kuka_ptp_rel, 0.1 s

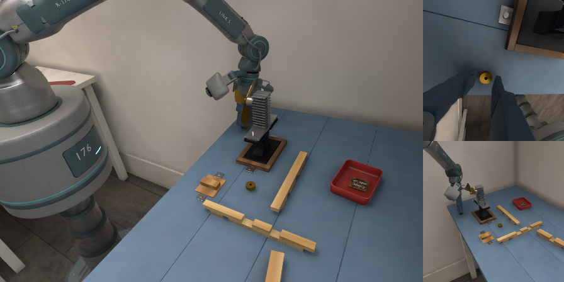R joints -30 66 73 -5 55 -122, 568 287 833, -16 -18 -97, -40 -88 24, 34. Torso joints 278. Base. Camera 733 -509 1340, -28 77 -58, 96 25 -12

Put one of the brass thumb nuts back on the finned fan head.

PTP_REL {A1 -0.01, A2 0.49, A3 -0.31, A4 -0.01, A5 -0.18, A6 0.03}
